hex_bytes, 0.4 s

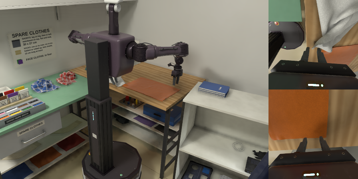R 373 781 1763, -4 100 -4, 65 6 76, 44. L -155 811 1825, 31 95 3, 65 -24 72, 27. Base. Camera 1661, 1 43 90, 100 -2 0

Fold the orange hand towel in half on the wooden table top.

80080080080080080099C6728467CB8CC78C942B1B800800800
